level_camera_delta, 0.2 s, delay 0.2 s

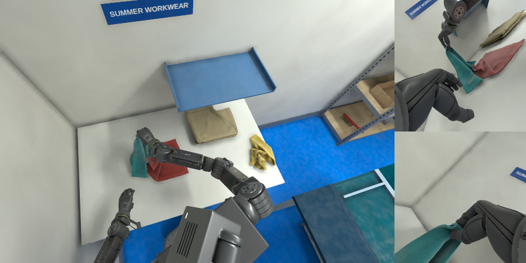R -256 988 489, -47 74 48, -52 -67 52, 1, tips 14 25 106, 18 39 105, 6 39 105, -11 38 102, -23 47 92. L -275 1121 191, -1 91 42, 1 42 -91, 53, tips 13 -7 104, 17 -72 105, 3 -72 105, -10 -73 102, -23 -74 92. Base. Camera 1214, 5 88 47, 100 -6 0

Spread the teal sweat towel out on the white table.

R499520564498500498499t501527490i497487494m498493496r500500500l500500499 L500500500500500500501m501499500r500499500l500500500 B500500500
